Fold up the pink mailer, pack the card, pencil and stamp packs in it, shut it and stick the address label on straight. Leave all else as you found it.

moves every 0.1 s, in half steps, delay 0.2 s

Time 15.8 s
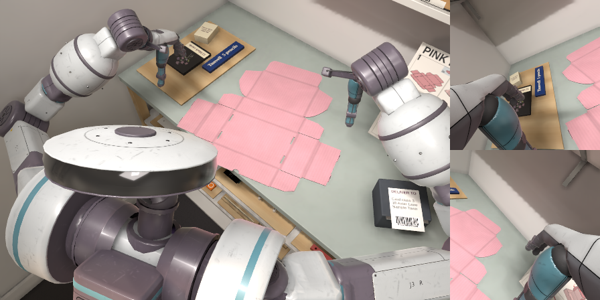C555 R574694420500600499537501593119t521486652i530630654m506630655e619698313 L443709478500600500463501407119t522514652i530370654m506370654e336710424

hold
B497501497
B488503490
B476507479
B464510469
B455513460
B447516454
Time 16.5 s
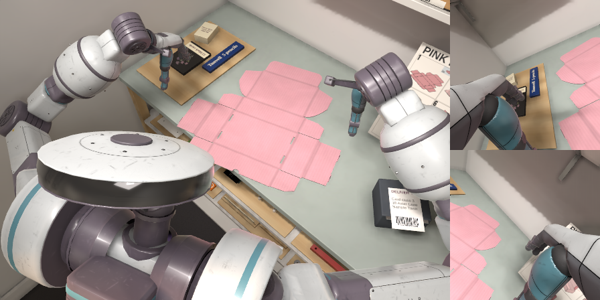C555 R576694409500600499541501591119t521486652i530630654m506630655e616698304 L447710473500600500459500409119t522514652i530370654m506370654e337710423

B442518449
B439519447
B439519446
B441518447
B445517451
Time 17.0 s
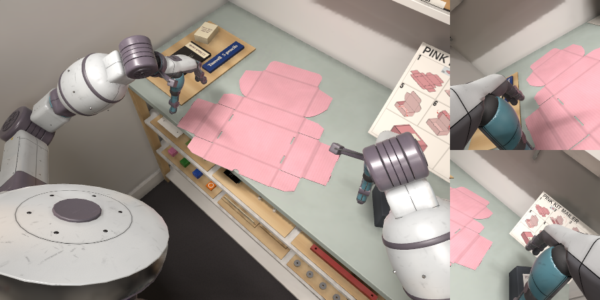C555 R574694358500600499557501582119t521486652i530630654m506630655e596698250 L459709445500600500443500418119t522514652i530370654m506370654e342710417

B452515457
B460512464
B470509473
B481506483
B492502493
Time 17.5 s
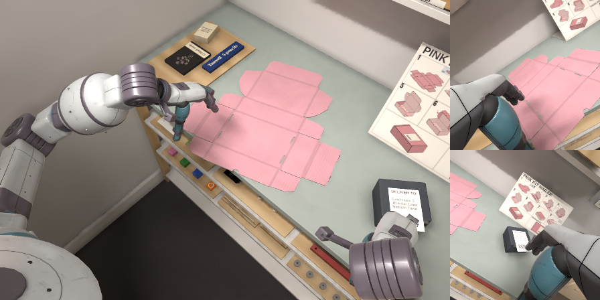C555 R564693315500600500570500572119t521486652i530630654m506630655e567698202 L466709419501600501430501429119t522514652i530370654m506370654e346710411

hold
hold
hold
hold
hold
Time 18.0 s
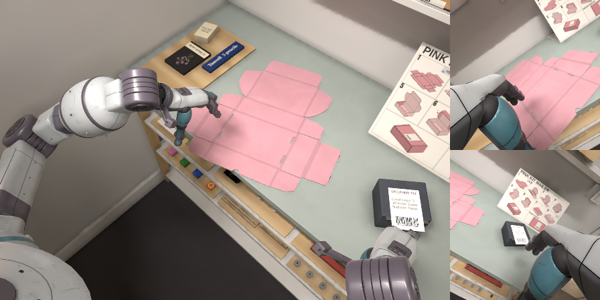C555 R564694310500600499571501570119t521486652i530630654m506630655e561698194 L467709416500600500428500430119t522514652i530370654m506370654e347710410

hold
hold
R500500500 L500498500
R498488499e500482496 L500488500e508504496
R498470499e497460490 L500470500e515500493
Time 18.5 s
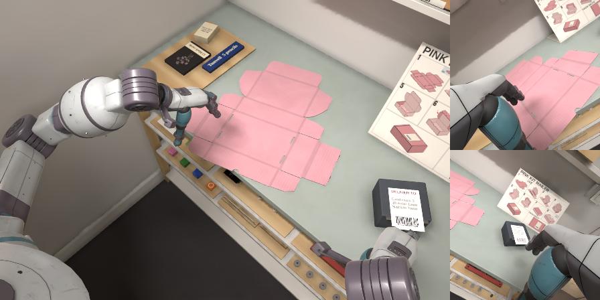C555 R563694310500600499571501570119t521486652i530630654m506630655e561698194 L467709416500600500428500430119t522514652i530370654m506370654e347710410

R501454498e497446490 L500456500e519488490
R501448498e496444492 L499448497e520480492
R500448500e497446497 L500446500e520478492
R499452502e497448497 L502452501e517476494
R501458503e498452495 L502458501e514476492
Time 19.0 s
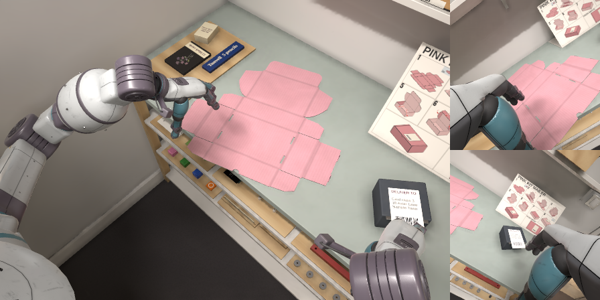C555 R563683310500600499571500570119t521486652i530630654m506630655e561688193 L467698416501600500428501430119t522514652i530370654m506370654e351708408

R502466501e495458492 L500468500e510482489
Re495470490 L500486500e506492489
Le505502493
hold
hold
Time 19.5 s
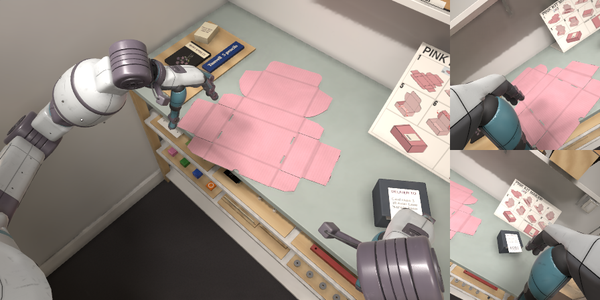C555 R563675310500600499571501570119t521486652i530630654m506630655e560675192 L467690416501600500428500430119t522514652i530370654m506370654e354703405

hold
hold
Lt508495502i500496499m500499500
Lt545468501i502482492m500489498
Lt572431484i504470484m500472494
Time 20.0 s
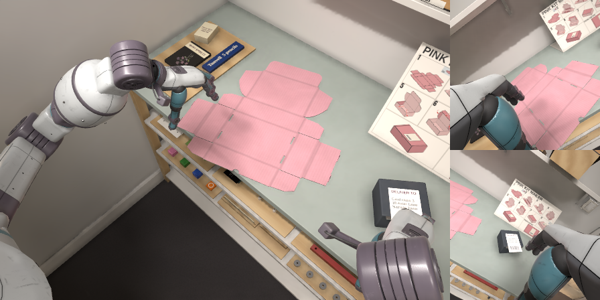C555 R563675310500600499571501570119t521486652i530630654m506630655e560675191 L467690416500600500428500430119t522514652i530370654m506370654e355703405

Lt564400459i506463475m500457485
Lt517392442i506469474m501455475
Lt481420452m501470478
Lt472457474
Lt483487494i501494493m500494494
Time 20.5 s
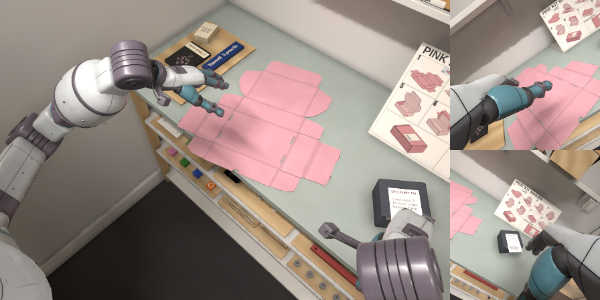C555 R563675310500600499571501570119t521486652i530630654m506630655e560675191 L467690416500600500428500430053t599399606i536331629m506320635e355703405

Lt492496499
Rt509505502i500504498m500501500
Rt546532501i502518492m500511498 Li500496495
Rt572569484i504529484m500528494
Rt564600459i506536476m500542485 Lt500499499
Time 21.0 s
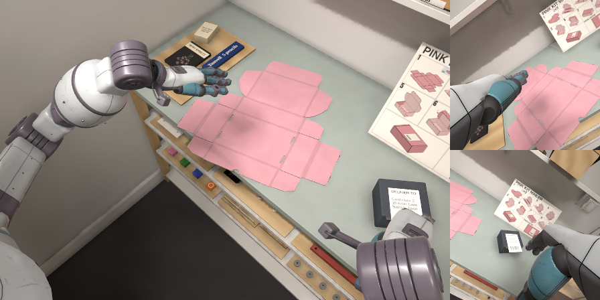C555 R563675310500600499571501570119t526489653i530631653m506631655e560675191 L467690416500600500428501430034t572373593i537326624m506310625e355703405

Rt516608442i506530475m501545475 Li501496495
Rt481580453i504521480m501531478
Rt472543474
Rt487512493m500506494 Lt501500500
Rt492504499i501504495m500502498
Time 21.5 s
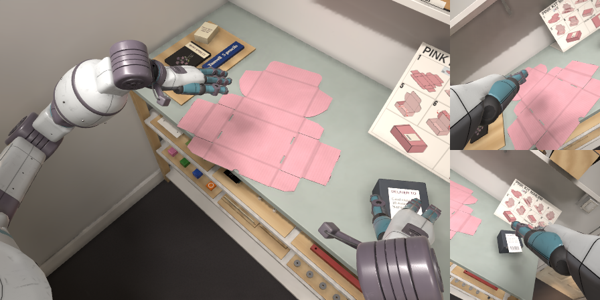C555 R563675310500600499571501570040t585620595i537673625m506686629e560675191 L467690416500600500428500430035t573372592i538324621m506310626e355703405

Lt501500500
R497504503501500503500
R494508511502500505500t498501499
R490512516505500508500i500503496 Li500498497
R486514520506500513500e500506504 Lt498499500
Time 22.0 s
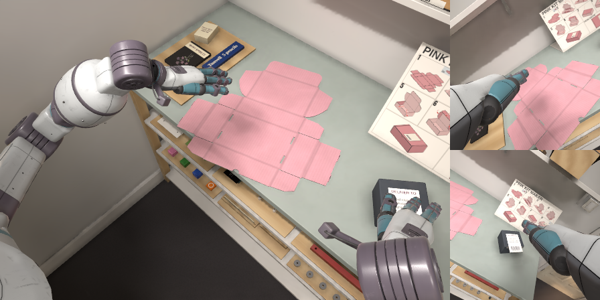C555 R563675310499600500571501570034t573628592i538675623m506690626e560675191 L467690416501600500428501430035t574373592i538323621m506310626e355703405

R482518525506500517500e500506504
R477522532509500521500e499512508 Li500498497
R471526538512502526500e499516508 Lt501500500i500498497
R465528543512502530500e500518513 Li500497496
R462528546513502535500e498520510 Lt501501500
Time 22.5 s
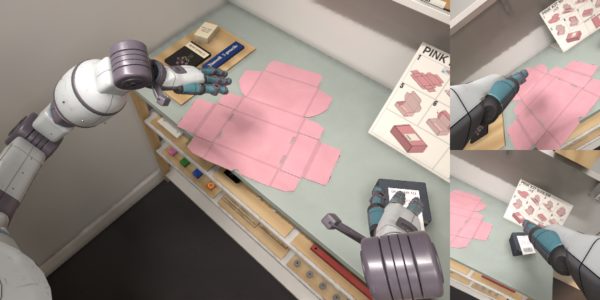C555 R557680318483598507571507570033t572628591i537674624m506690626e560678193 L467690416501600500428501430034t573372592i537325622m506310626e355703405

R459528549515504540500e497522509
R455526552516508544500e497524509 Lt498499500
R453526553516510550500e496528511
R451522557516512555500e495530513
R453518559514514561500e494534515 Lt499500500
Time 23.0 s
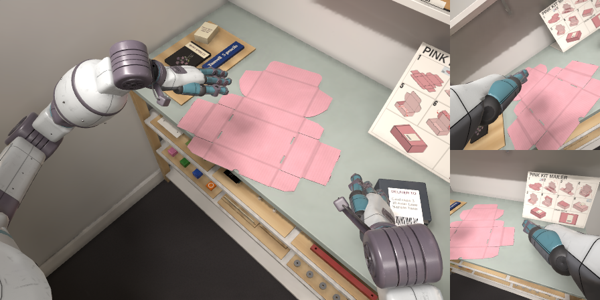C555 R544687332450585519568524569033t572628591i537674624m506690626e559683197 L467690416500600500428501430035t574373592i537324622m506310626e355703405

R454514562512518566500e493536514 Lt501500500
R458510561511522570500e491536514 Lt499500500
R465506562508524576500e490538511
R473502561507524579500e488540515
R485498558504526582500e488540515
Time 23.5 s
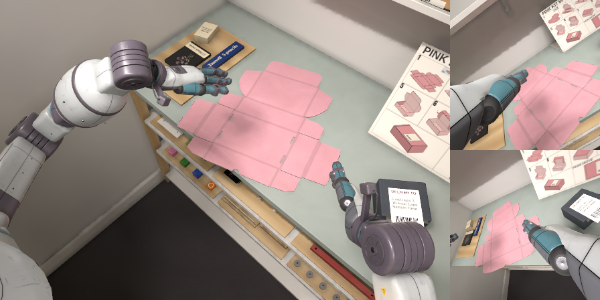C555 R530689349416540537554555563033t572628591i537674624m506690626e558692202 L467690416500600500428501430034t573372592i537324622m506310626e355703405

R494496556499526583500e489538513
R507492551497526582500e489534513
R514488548496526581500e490528511
R521486542494522581500e490522509
R526480535495520577500e493516508
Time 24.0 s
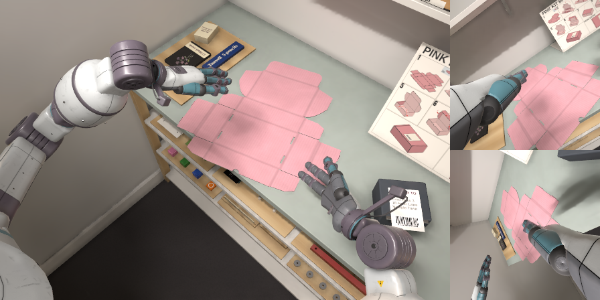C555 R528685365422475557514583554033t572628591i537674624m506690626e555702207 L467690416500600500428501430034t572372592i537324622m506310626e355703405

R528472529495516573500e497508508
R529468526494512568500e501502509
R530462522493510566500e504496508
R528460517494508564500e504490506
R529458515494506562500e507486505
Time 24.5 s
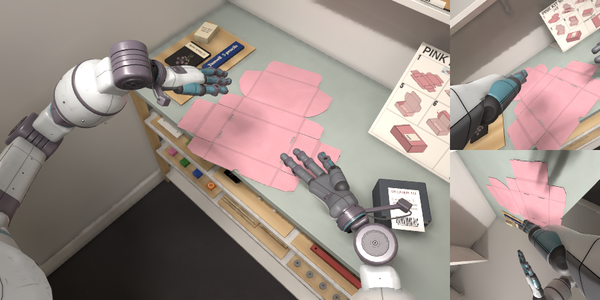C555 R537676375463438569463578550033t572628591i537674624m506690626e554705210 L467690416500600500428501430034t572372592i537324622m506310626e355703405

R531462514492504561500e507484509
R531470514491502560500e507484505
R533474514490502562500e507484505
R535482515487502564500e507484505
R535488515485502563500e507484505
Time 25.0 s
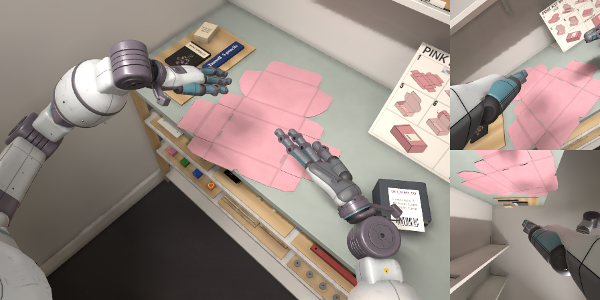C555 R547666379506435576426549547033t572628591i537674624m506690626e556702212 L467690416500600500428501430034t572372592i537324622m506310626e355703405

R531496515485502563500e507482505
R528504517484502562500e507484505
R524512515484500562500e506484507
R520518514481500563500e507482505 Li500498497
R517522513479498563500e507480505 Li501497496
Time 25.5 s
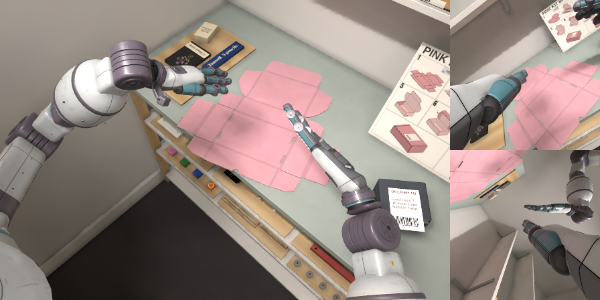C555 R558665384540461583411505545033t572628591i537674624m506690626e557697214 L467690416500600500428501430034t572372592i537324622m506310626e355703405

R510526512479498563500e507480505
R504530512477498562500
R496536511475498561500
R494540511475498563500 Li500498497
R489548513469498567500e507480515
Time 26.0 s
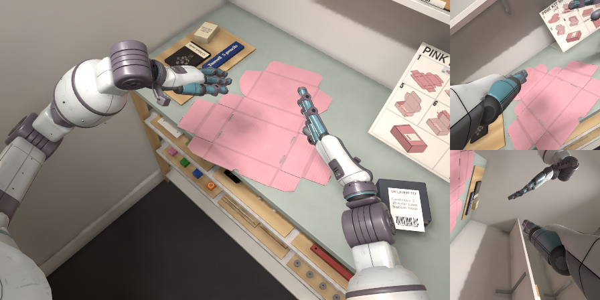C555 R561674388549506587420462547033t572628591i537674624m506690626e559692215 L467690416500600500428501430034t572372592i538324622m506310626e355703405

R486554516460500573500e507478526
R483558517455504571500e505486534 Li500496496
R484556515454508562500e502490541
R489550513457510552500e501494545 Li500496495
R492544510461512543500e499498544 Li500500499
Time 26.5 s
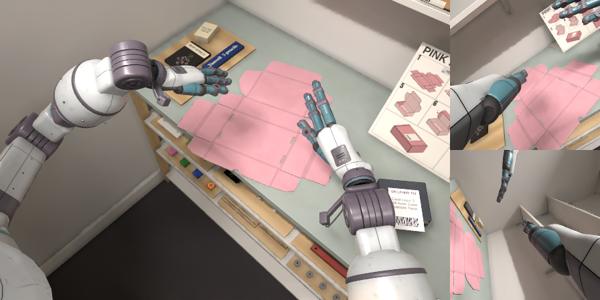C555 R557691391528561574455440566033t572628591i537674624m506690626e561688221 L467690416500600500428501430035t572372592i537323621m506310626e355703405

R493540506460516539500e498500546 Li500501501
R494532504462518535500e496498545
R494530500463518531500e495498543
R492526497466520530500e495498543
R491524495466520528500e495498543
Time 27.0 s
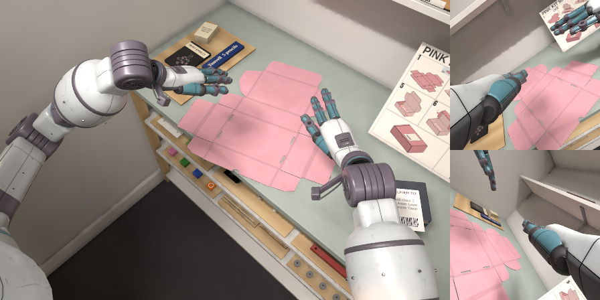C555 R554704392505590542487458590033t572628591i537674624m506690626e560688233 L467690416500600500428501430035t572372592i537322619m506310626e355703405

R492518493467520526500e494498540
R488514491468520524500e493500538
R489512490469520521500e493498536
R489510490472520519500e494496534
R489506490472520517500e495492532
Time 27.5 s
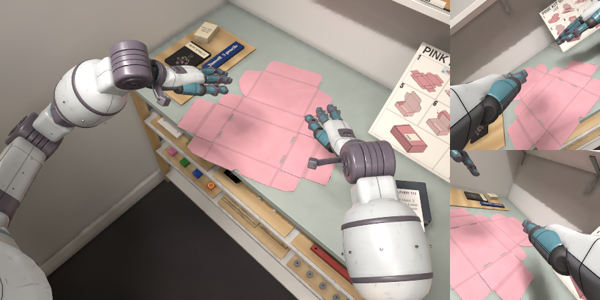C555 R550710388486598513512489599033t572628591i537674624m506690626e558688244 L467690416500600500428501430035t572372592i537323620m506310626e355703405

R490506488473518516500e493496531
R490504488476518514500e492500527
R489504490478516513500e493498525
R489502490479514509500e494496523
R489500490480514508500e494496523
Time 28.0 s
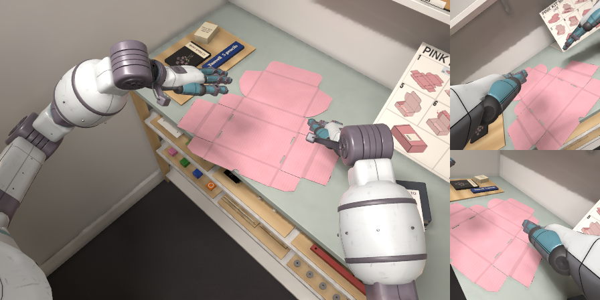C555 R547712384471595493529516594033t572628591i537674624m506690626e556687252 L467690416500600500428501430035t572372592i537323620m506310626e355703405

R491500490482514508500e494498521
R493498491485512507500e495498519
R495498492485508505500e496496518
R494498493488506504500e496494516
R496498494490506503500e498494512
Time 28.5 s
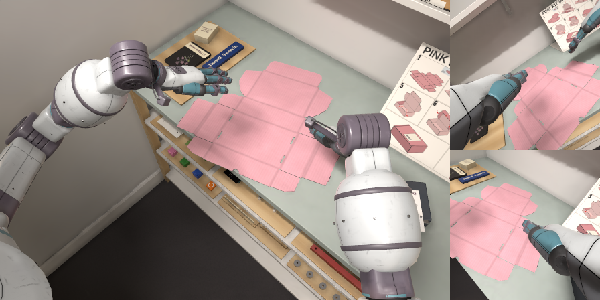C555 R544712381461591482539534586033t572628591i537674624m506690626e555687258 L467690416500600500428501430035t572372592i537323620m506310626e355703405

R496498494493506502500
R497498497495504502500
R499500497496502500500
hold
hold
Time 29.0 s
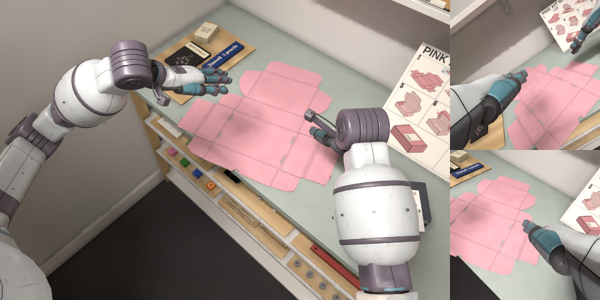C555 R543711379458588477542541581033t572628591i537674624m506690626e554686260 L467690416500600500428501430035t572372592i537323620m506310626e355703405

R502500507 L496504505
R510506542 L481522527492504504500
R519514575 L466540551485508507500
R517526581 L458552568480508508500
R512538566500500500500 L457552570480508508500
